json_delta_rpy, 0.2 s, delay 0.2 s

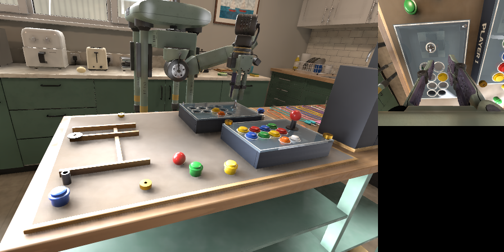R 575 126 133, 0 0 -100, 100 -8 0, 31. Base. Camera 1235 -357 305, -85 38 -38, 38 92 8

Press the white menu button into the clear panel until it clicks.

{"arm": {"position": {"x": -0.1, "y": 43.2, "z": -19.2}}}
